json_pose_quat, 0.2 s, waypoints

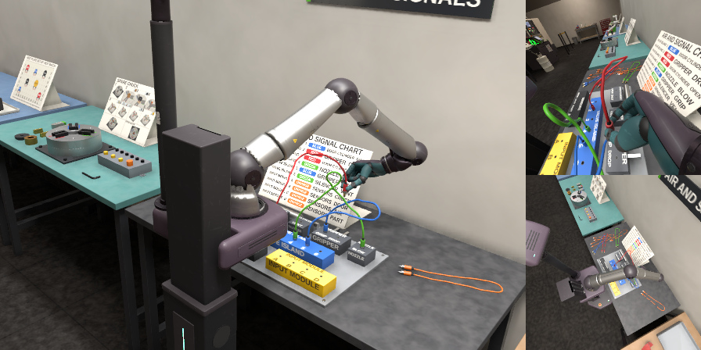R 485 -57 1033, -73 22 -65, 28 96 0, 2, tips 15 35 123, 16 58 125, 7 45 63, -10 42 56, -22 42 51. Base. Camera -824 -861 1726, 68 61 -40, 67 -74 2
{"arm": {"position": [0.485, -0.057, 1.033], "rotation": [0.416, -0.130, -0.898, -0.059], "gripper": 0.002, "thumb": [0.015, 0.035, 0.123], "index": [0.016, 0.058, 0.125], "middle": [0.007, 0.045, 0.063], "ring": [-0.010, 0.042, 0.056], "little": [-0.022, 0.042, 0.051]}, "base": [0.000, 0.000, 0.000]}

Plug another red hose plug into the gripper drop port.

{"arm": {"position": [0.485, -0.057, 0.965], "rotation": [0.408, -0.132, -0.901, -0.060], "gripper": 0.000, "thumb": [0.017, 0.059, 0.113], "index": [0.021, 0.035, 0.114], "ring": [-0.010, 0.041, 0.057], "little": [-0.021, 0.041, 0.051]}}
